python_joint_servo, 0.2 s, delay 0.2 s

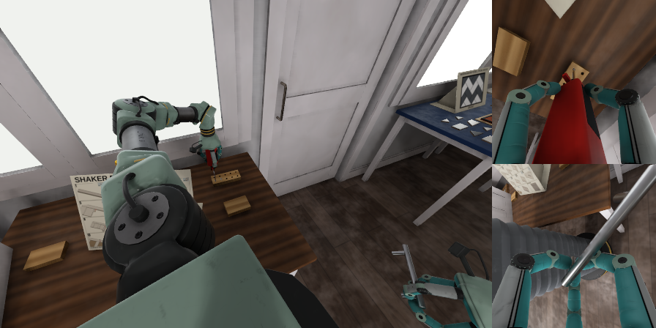R joints 64 30 -67 92 -101 100 -105, 423 -24 245, -43 57 -70, 47 -53 -71, 7, tips 0 -12 132, 10 6 132, -9 6 132. L joints 102 93 -124 72 -106 81 94, 280 710 165, -1 0 -100, -76 64 0, 41, tips 0 25 146, 26 -16 146, -26 -16 145. Torso joints 472. Base. Head 58 42. Camera 69 73 735, 39 63 -67, 85 -53 0
right.servo_j([1.113, 0.515, -1.175, 1.601, -1.763, 1.750, -1.825])
right.gripper.move(0.007)
right.move_thumb(0.000, -0.012, 0.132)
right.move_index(0.010, 0.006, 0.132)
right.move_middle(-0.009, 0.006, 0.132)
left.servo_j([1.774, 1.623, -2.169, 1.251, -1.855, 1.418, 1.643])
left.gripper.move(0.041)
left.move_thumb(0.000, 0.025, 0.146)
left.move_index(0.026, -0.016, 0.146)
left.move_middle(-0.026, -0.016, 0.145)
torso.move(0.472)
base.move(0.000, 0.000, 0.000)
head.move(1.013, 0.734)

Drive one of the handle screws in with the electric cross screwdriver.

right.servo_j([1.112, 0.518, -1.173, 1.604, -1.762, 1.748, -1.826])
right.gripper.move(0.000)
right.move_thumb(0.001, -0.001, 0.125)
right.move_index(-0.010, -0.005, 0.112)
right.move_middle(0.008, -0.003, 0.117)
left.servo_j([1.785, 1.638, -2.137, 1.263, -1.895, 1.465, 1.631])
left.gripper.move(0.026)
left.move_thumb(0.000, 0.012, 0.140)
left.move_index(-0.006, -0.005, 0.130)
left.move_middle(0.006, -0.006, 0.129)
